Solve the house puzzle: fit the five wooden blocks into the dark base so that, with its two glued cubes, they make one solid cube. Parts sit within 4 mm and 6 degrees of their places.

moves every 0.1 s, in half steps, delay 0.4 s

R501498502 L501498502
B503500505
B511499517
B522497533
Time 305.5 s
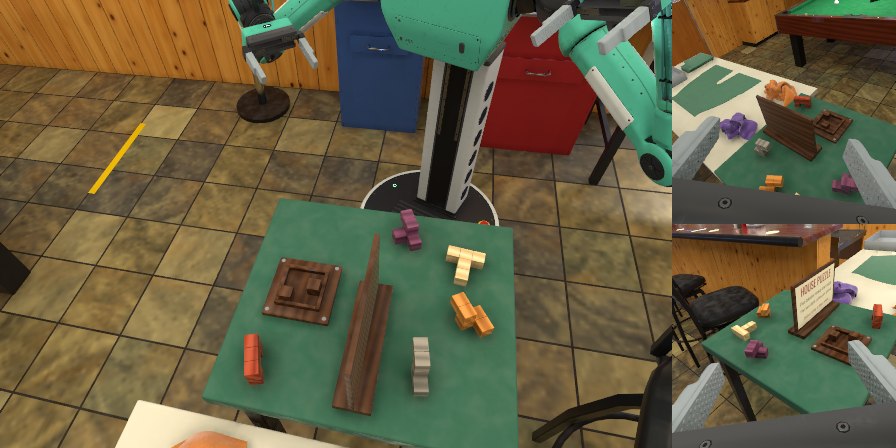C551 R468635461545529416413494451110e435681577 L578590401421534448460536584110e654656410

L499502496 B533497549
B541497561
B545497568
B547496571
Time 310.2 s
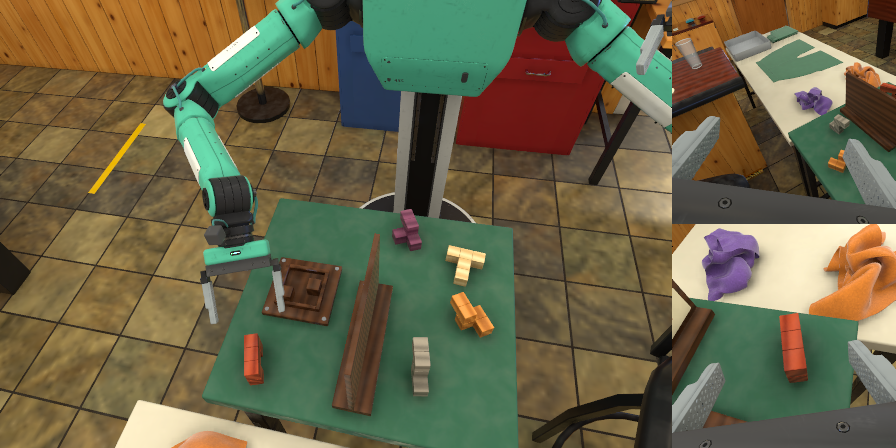C551 R450682343512563424401500484110e406657470 L613590382447534422430536562110e680656420

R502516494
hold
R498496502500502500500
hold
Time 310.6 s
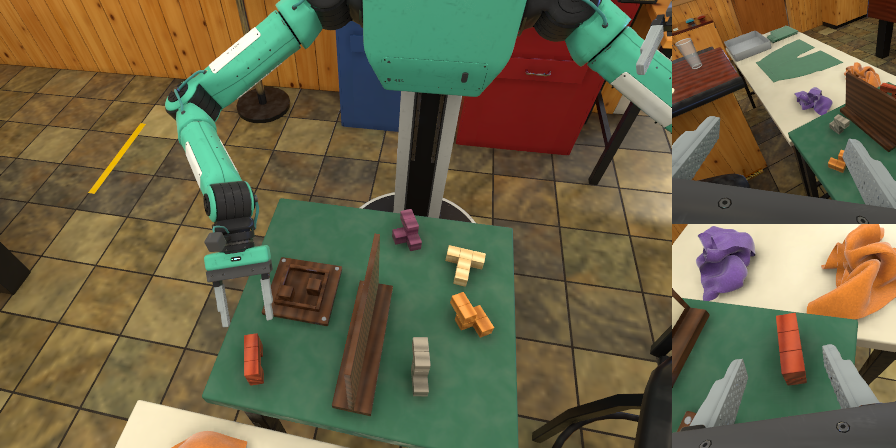C551 R449685341511564424401500486059e407658468 L613590382447534422430536562110e680656420

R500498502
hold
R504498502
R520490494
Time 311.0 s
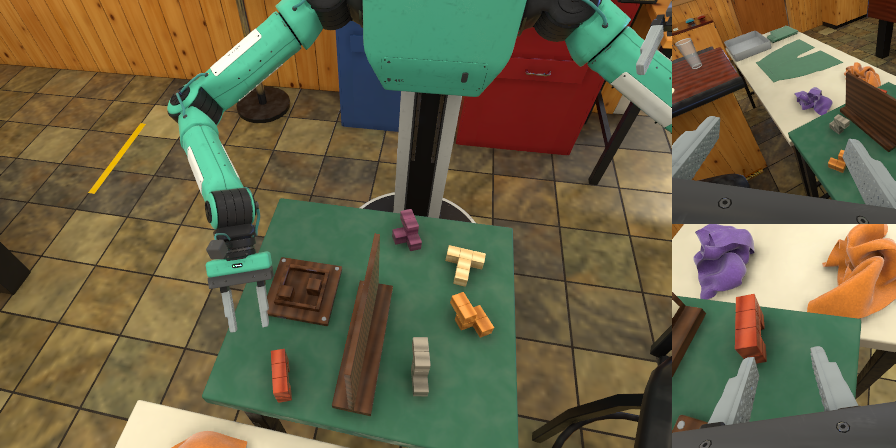C551 R450687340511564424401500486047e408659468 L613590382447534422430536562110e680656420

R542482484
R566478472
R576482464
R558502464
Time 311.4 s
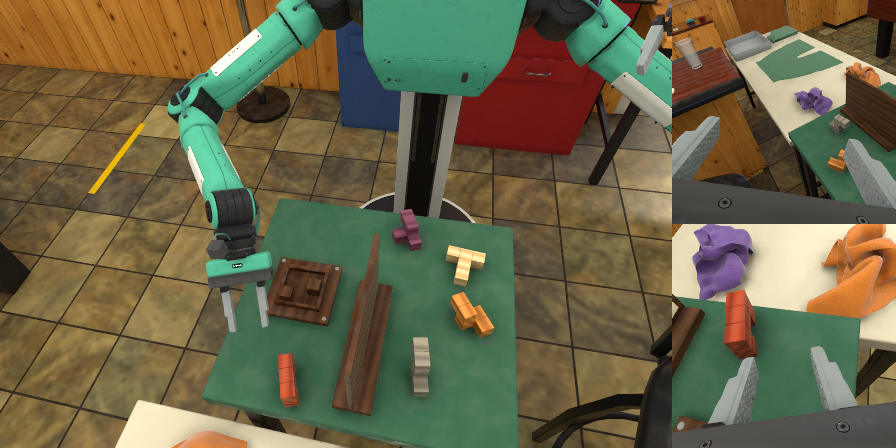C551 R450687340511564424401500486047e409659467 L613590382447534422430536562110e681656420

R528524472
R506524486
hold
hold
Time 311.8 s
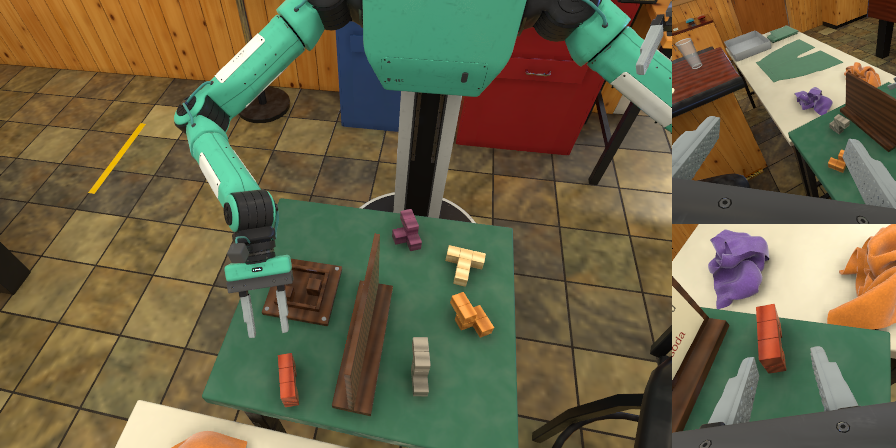C551 R462684335511564424401500486047e414661459 L613590382447534422430536562110e681656420

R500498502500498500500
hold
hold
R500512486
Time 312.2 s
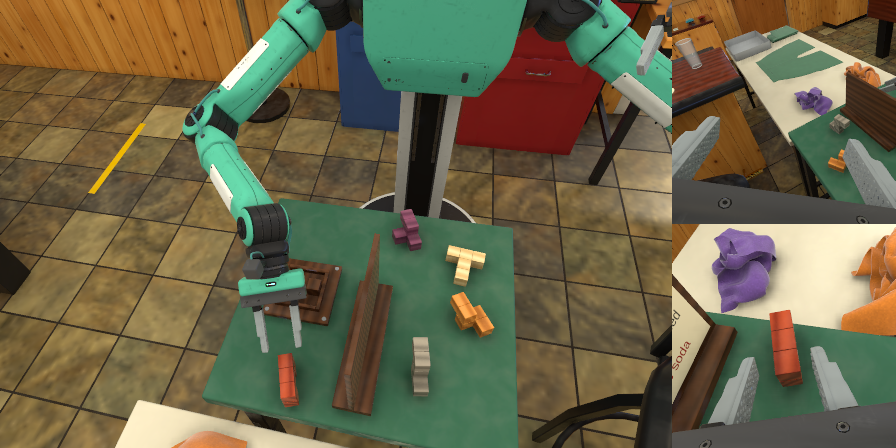C551 R465687330511564424401500486047e418663455 L613590382447534422430536562110e680656420

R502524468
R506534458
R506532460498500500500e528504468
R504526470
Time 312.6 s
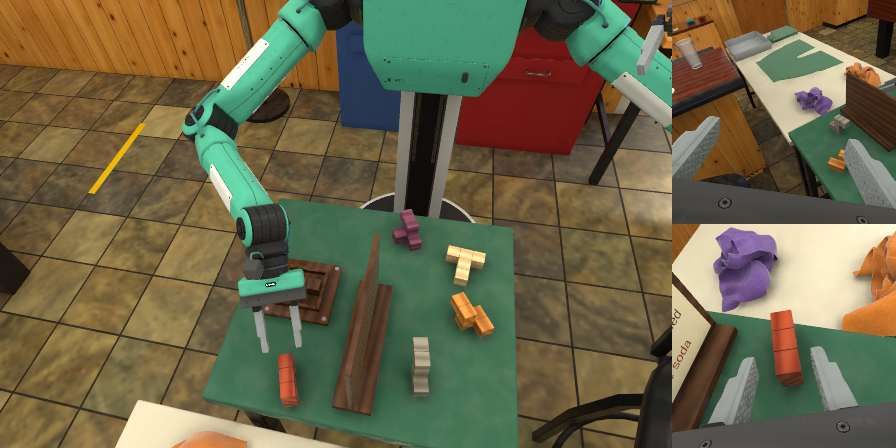C551 R465688330511565424401500485047e418663455 L613590382447534422430536562110e681656420

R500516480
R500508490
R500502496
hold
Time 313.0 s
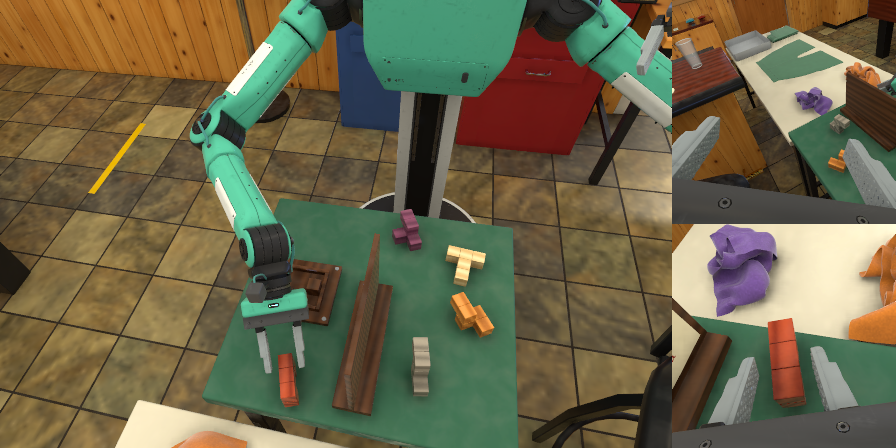C551 R467695321511564424401500485047e424664449 L613590382447534422430536562110e681656420

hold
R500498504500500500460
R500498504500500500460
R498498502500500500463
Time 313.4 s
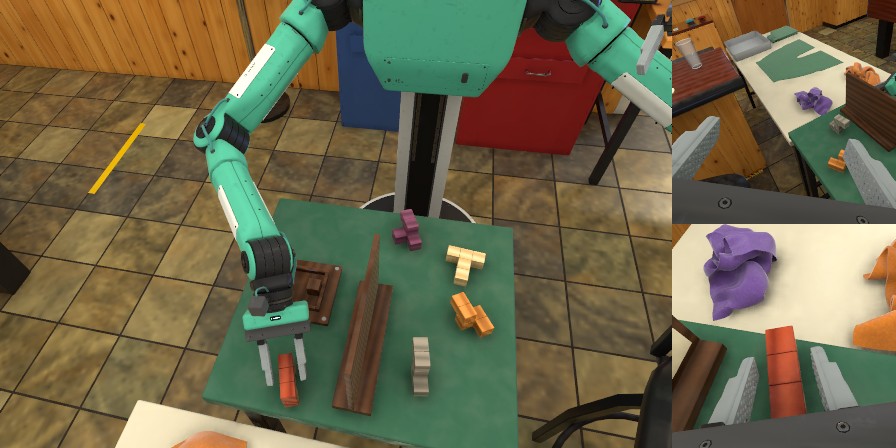C551 R467697319511564424401500485047e426665447 L613590382447534422430536562110e681656420

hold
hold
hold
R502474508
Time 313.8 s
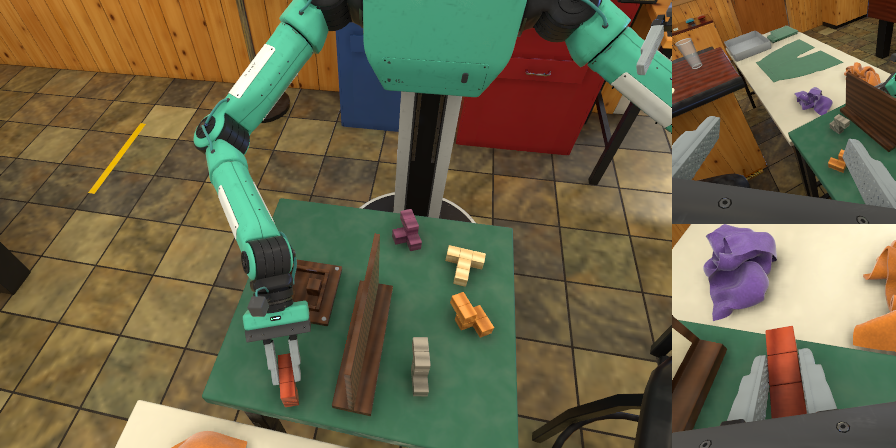C551 R467697319511564424401500485025e426665447 L613590382447534422430536562110e681656420

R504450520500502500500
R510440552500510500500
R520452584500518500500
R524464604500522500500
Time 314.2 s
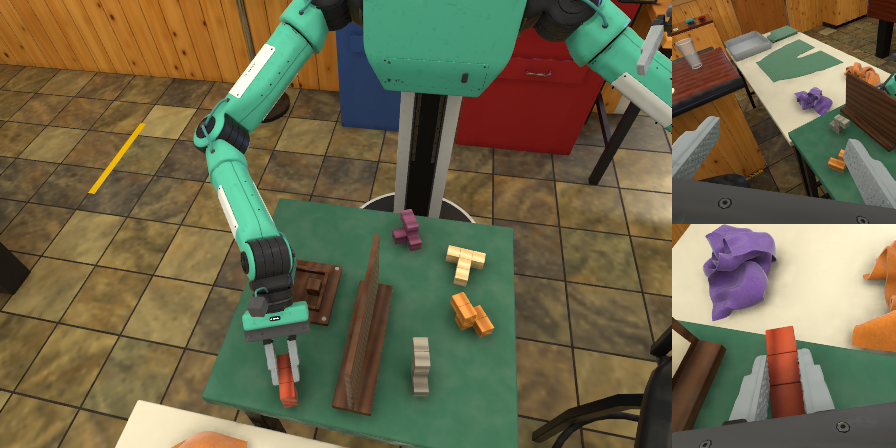C551 R467695319511564424401500485025e425664448 L613590382447534422430536562110e681656420

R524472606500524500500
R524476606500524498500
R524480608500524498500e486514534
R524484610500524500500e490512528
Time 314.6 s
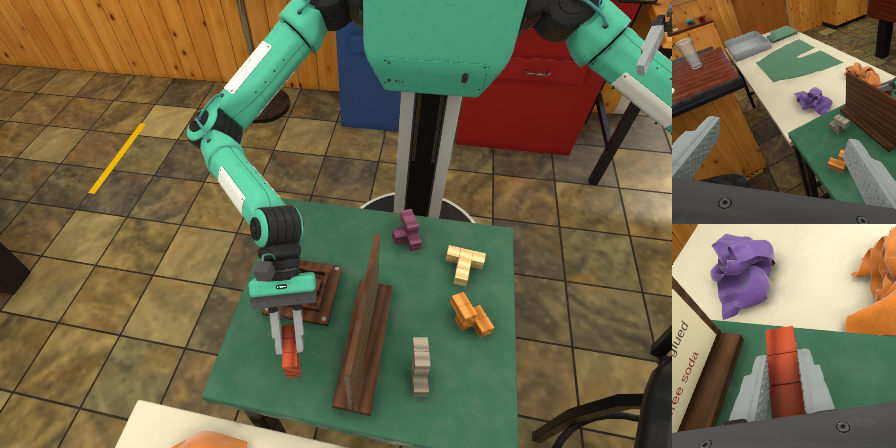C551 R470685334503564423400500496025e420665454 L613590382447534422430536562110e681656420

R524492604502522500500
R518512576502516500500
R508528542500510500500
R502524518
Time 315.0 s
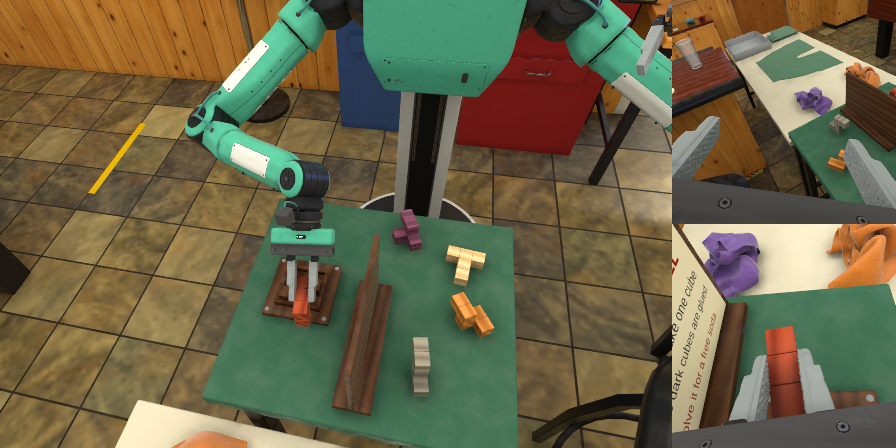C551 R475681356490564423401500513025e416668462 L613590382447534422430536562110e681656420

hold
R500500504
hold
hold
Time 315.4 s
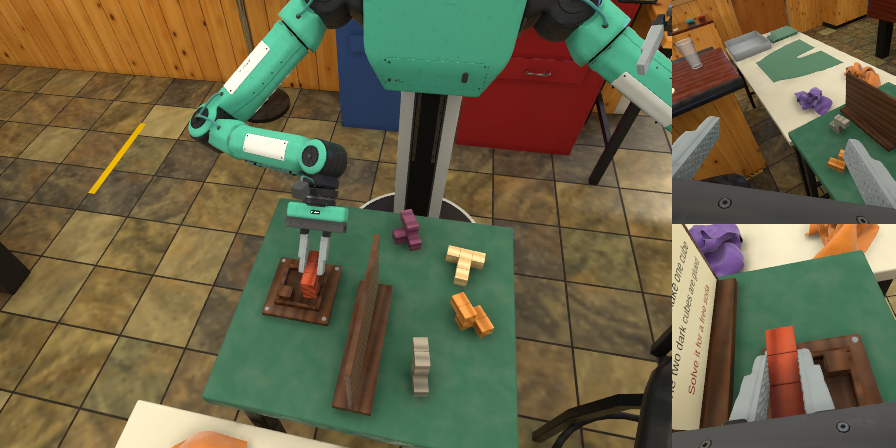C551 R477684367484564425402500521025e417672466 L613590382447534422430536562110e681656420

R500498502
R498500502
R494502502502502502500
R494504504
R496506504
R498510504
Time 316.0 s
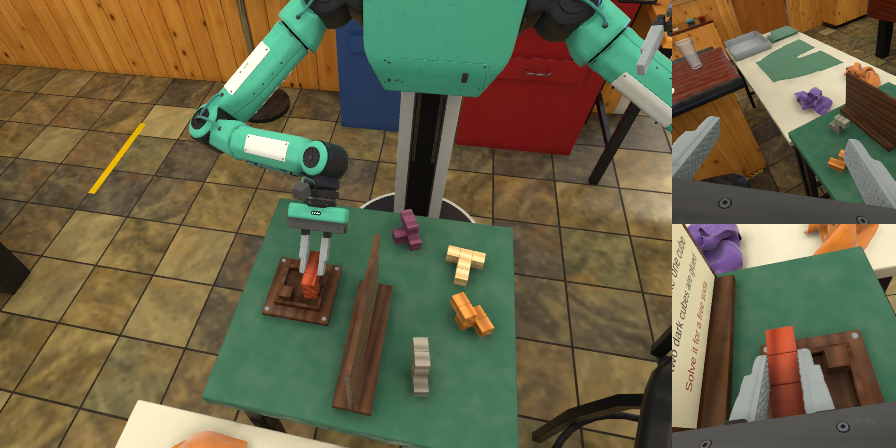C551 R477685367484564425402500521025e417672466 L613590382447534422430536562110e681656420

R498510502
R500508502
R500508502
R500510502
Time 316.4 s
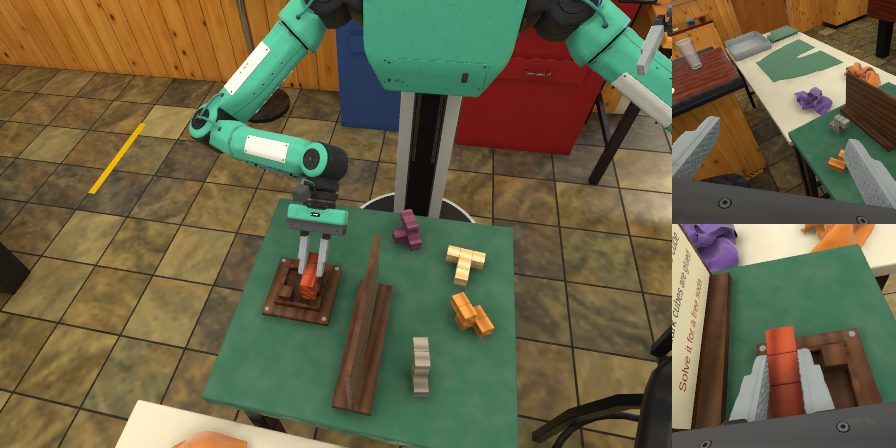C551 R476687367483565426402499522025e417672467 L613590382447534422430536562110e681656420

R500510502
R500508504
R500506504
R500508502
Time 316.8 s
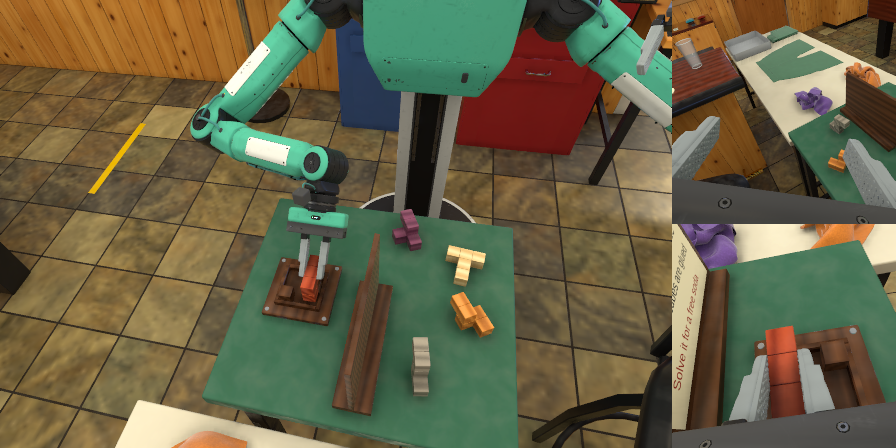C551 R477689367483564425402499522025e417673467 L613590382447534422430536562110e681656420

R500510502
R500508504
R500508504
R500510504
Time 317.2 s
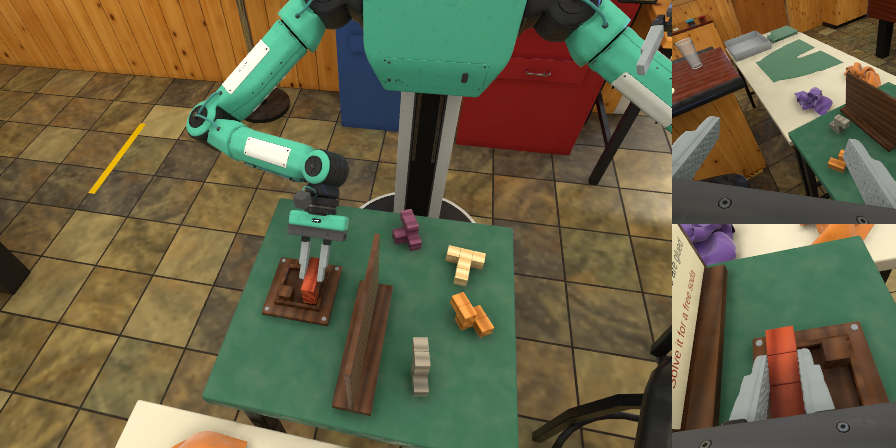C551 R477691367483564425402499522025e415670467 L613590382447534422430536562110e681656420

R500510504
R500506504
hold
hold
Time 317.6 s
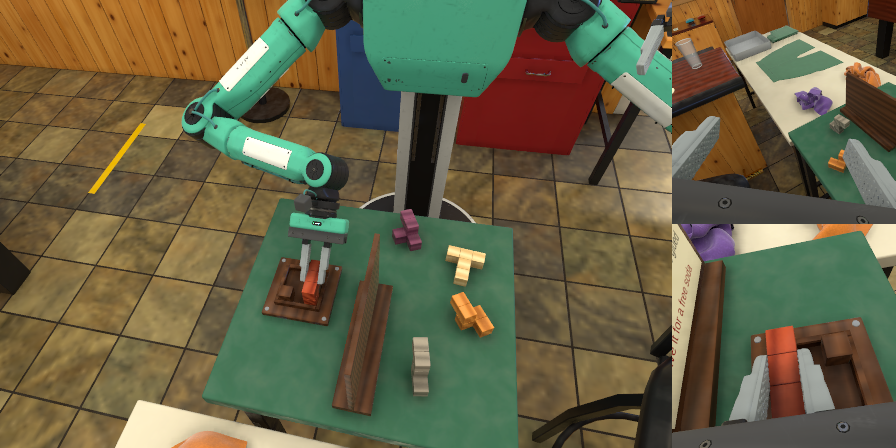C551 R477693367483564425402499522025e413667466 L613590382447534422430536562110e681656420

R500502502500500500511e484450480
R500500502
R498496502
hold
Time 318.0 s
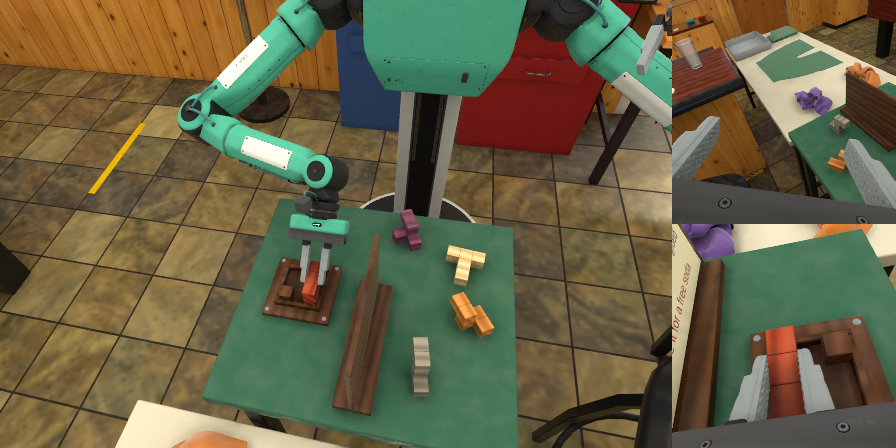C551 R477693367483564425402499522025e413665465 L613590382447534422430536562110e681656420

hold
hold
hold
R504478522
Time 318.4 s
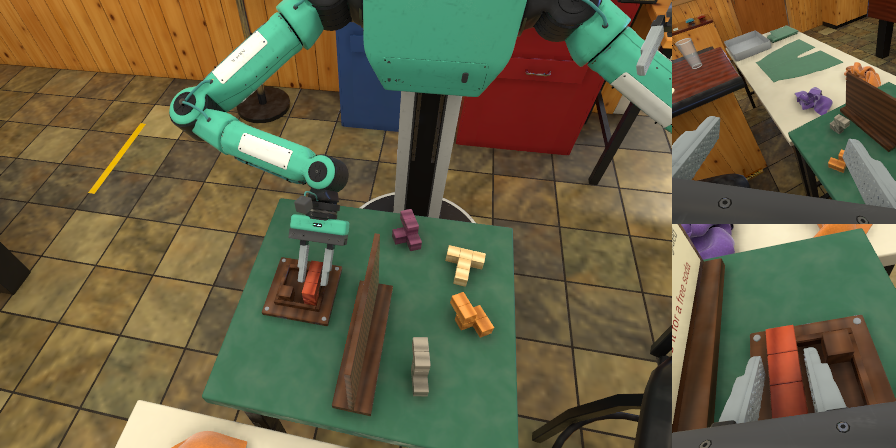C551 R477694367483564425402499522036e411658463 L613590382447534422430536562110e680656420

R512458540502498500538
R520438538506486500500
R524426520510474498500
R524422504512466498500e480442492
R526424494514464498500
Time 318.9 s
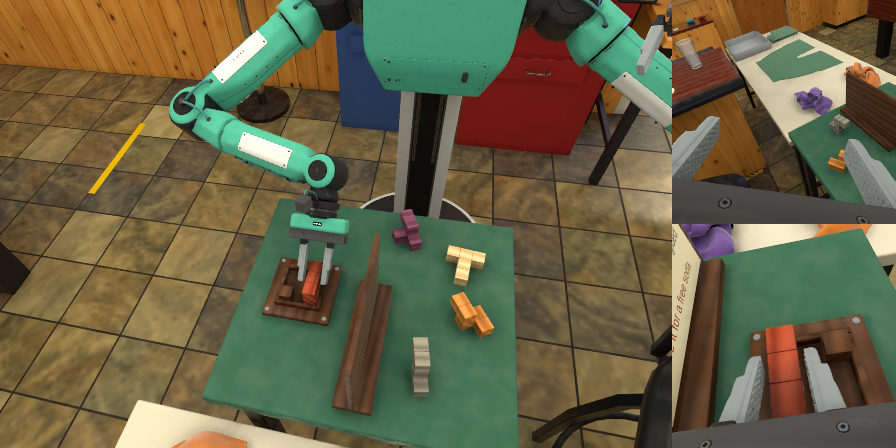C551 R477691370483564425402499522036e409657463 L613590381447534422430536562110e680656420

R524424488516464500500
R526424484516462502500
R526426482514462502500
R526430480514462502500
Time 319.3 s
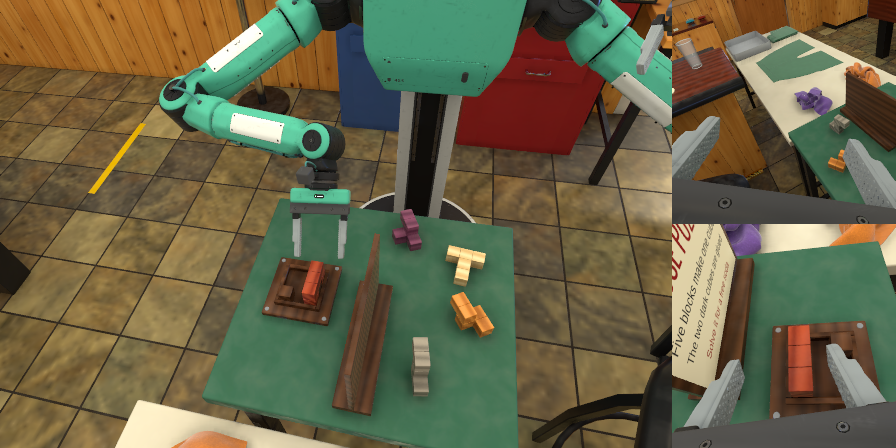C551 R482678373495568427400499506074e407650463 L613590382447534422430536562110e681656420

R528432476514464502500
R532434472514464504500
R536440466514464506500
R540448460512462506500
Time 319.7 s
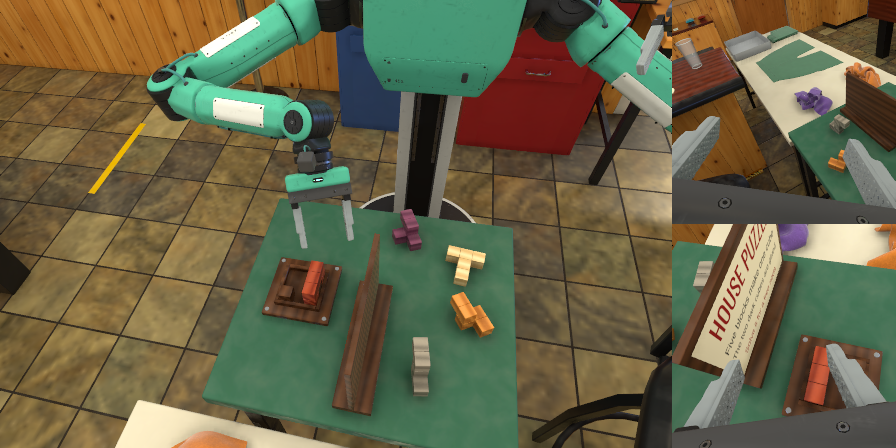C551 R488661369514577438403499476074e407637456 L613590382447534422430536562110e681656420

R544462454512462508500
R546474450512464508500
R550486448510464510500
R550496446510464510500
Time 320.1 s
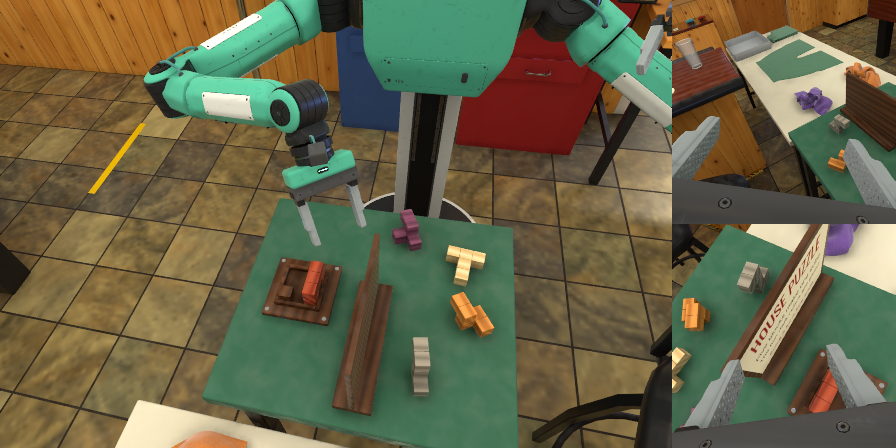C551 R495649362526584452413500451074e414629445 L613590382447534422430536562110e681656420

R548506446510464510500
R546516446508464510500
R544528450506464512500
R540536454506464514500
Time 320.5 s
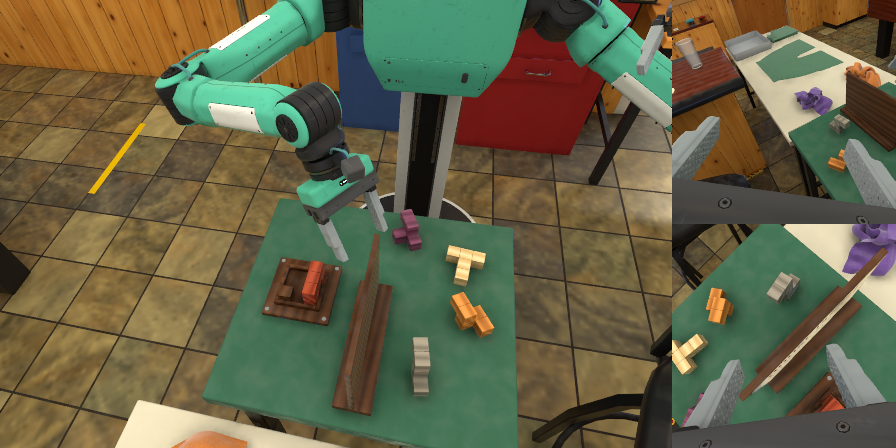C551 R504644353532588465426500432074e423625434 L613590382447534422430536562110e681656420

R536546458506464514500
R530554462504464514500
R526562466504464514500
R522566470502464514500
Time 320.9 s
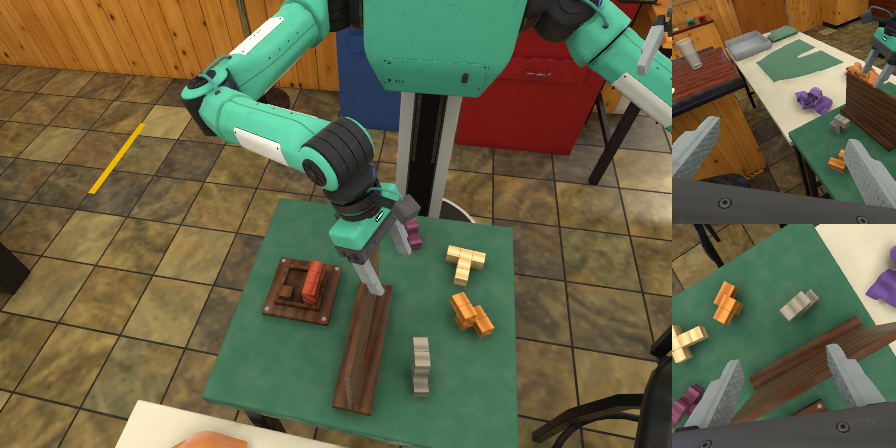C551 R515649340532593482450500413074e444622420 L613590382447534422430536562110e681656420

R522568474502464514500
R518568478500466514500
R514562486500474510500
R506550496500486506500
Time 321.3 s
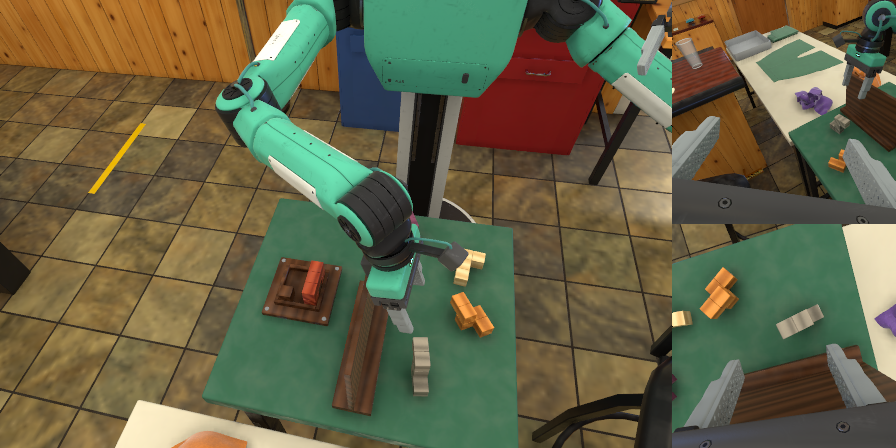C551 R522661332525597494475501403074e461623413 L613590382447534422430536562110e681656420

R500528502
R498510504
R498498504498500500500
hold
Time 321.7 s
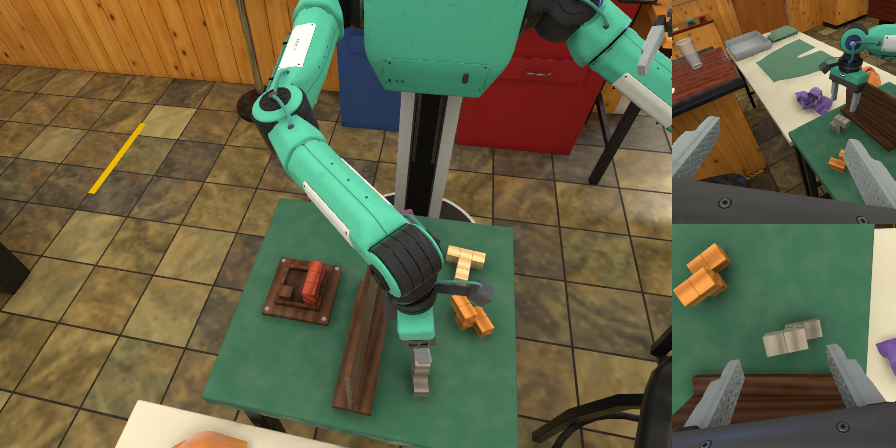C551 R526673328519598500495501400074e472625411 L614590382447534422430536562110e681656420

hold
hold
hold
hold
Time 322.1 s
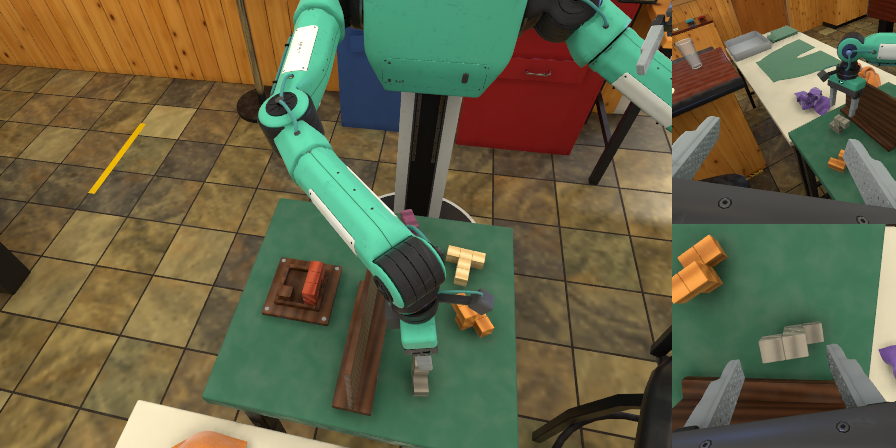C551 R526677327517598500497500400074e473627411 L613590382447534422430536562110e681656420

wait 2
R496520506
R496542508
R498556508
R504552504
R506542502
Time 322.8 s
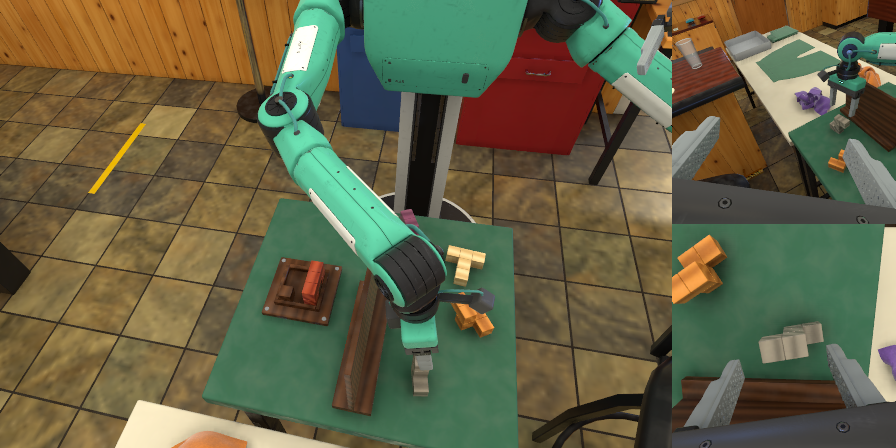C551 R526677327517598500497500400074e473627411 L613590382447534422430536562110e681656420

R506528502
R502514504
R500504504
R498500504
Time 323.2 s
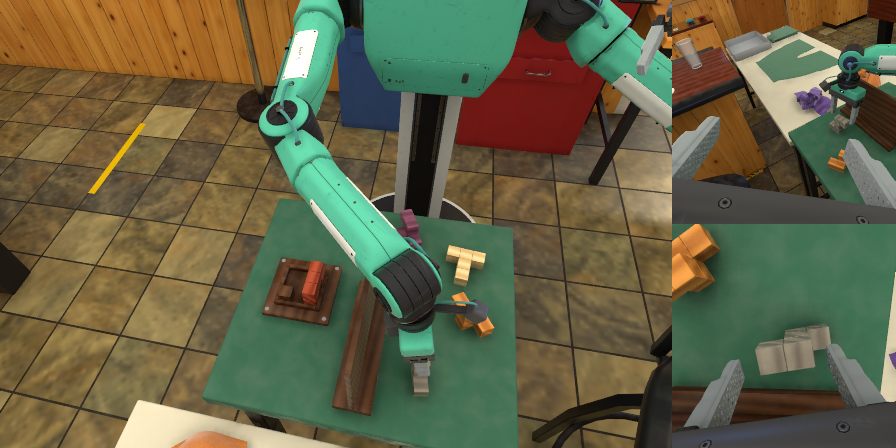C551 R526687328517598500497500400074e473632411 L613590382447534422430536562110e681656420

R498498504500500500460
R498498502500500500460
R498498502500500500460
R498498504500500500460
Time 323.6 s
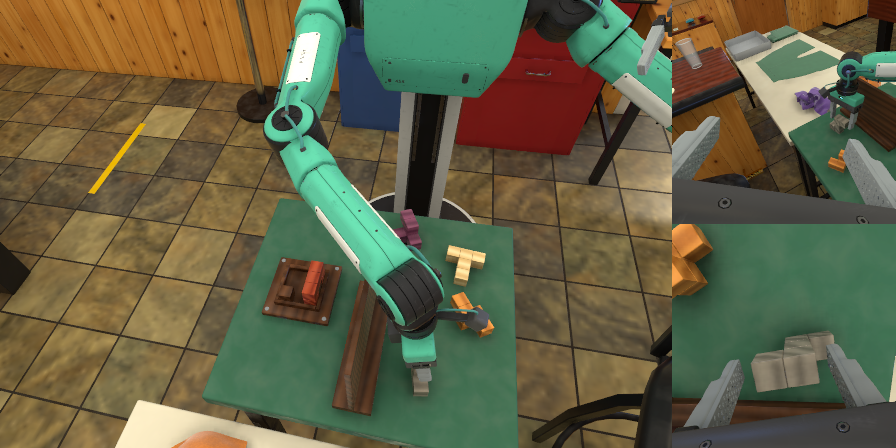C551 R527692328517599500497500400074e474634411 L613590382447534422430536562110e681656420

R498498504500500500490
R498498504500500500490
R500498504500500500490
hold
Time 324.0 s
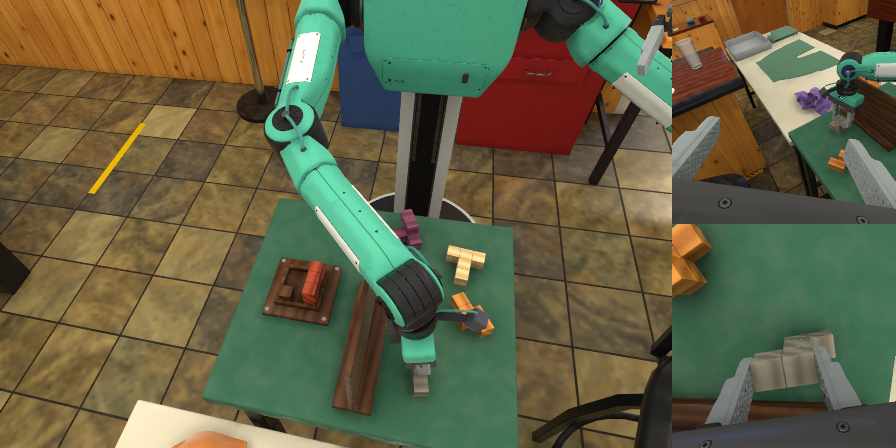C551 R527692328517599500497500400051e474634411 L614590382447534422430536562110e681656420

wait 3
R498470504500502500500
R498440504500506500500
R498412502498518500500
R498402502500530498500
R496394502500538498500
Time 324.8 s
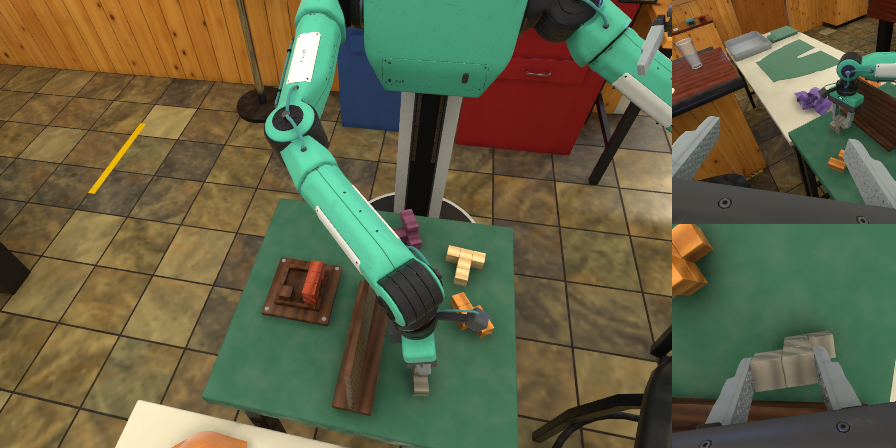C551 R527692328517599500497501400050e474634411 L613590382447534422430536562110e681656420

R496396502500540500500
R496398504500540500500
R496398506500538500500
R490398510500538500500
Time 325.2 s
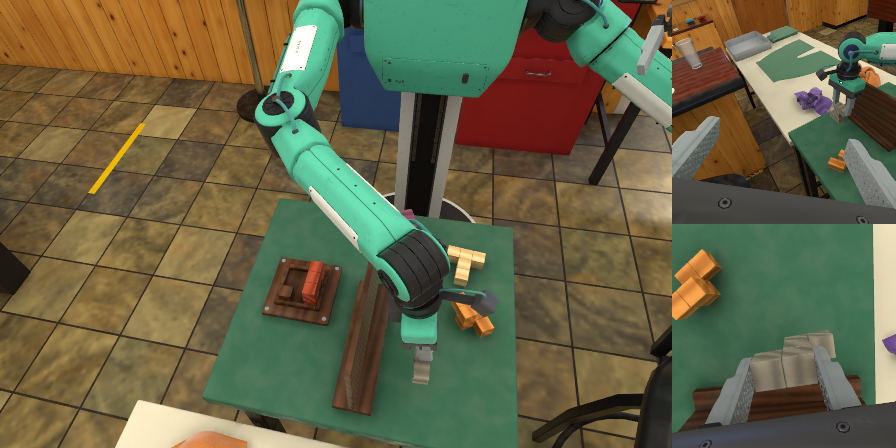C551 R527671328517598496478500403050e470624411 L613590382447534422430536562110e681656420

R482400518500538500500
R466410532500540498500
R450424546500540498500
R438446558500538500500
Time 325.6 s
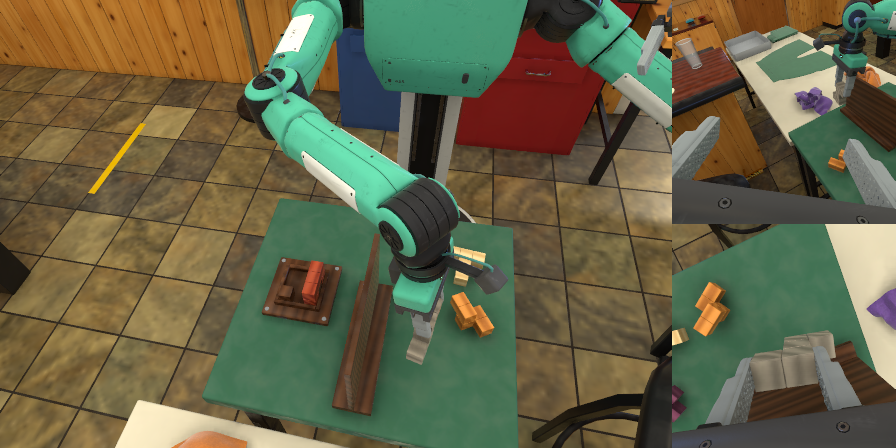C551 R526650328515599492451500413050e469613411 L614590382447534422430536562110e681656420

R430466568500538500500
R428488572502538500500
R426504572502538498500
R426520572502538498500
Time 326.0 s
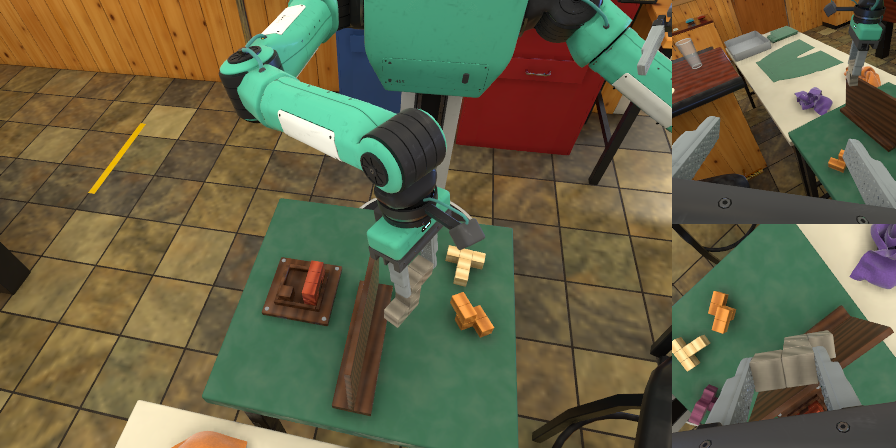C551 R517634336512598487428500430050e456606415 L613590382447534422430536562110e681656420

R428532570502540500500
R432546566502540500500
R436556562502538500500
R440566558502538500500
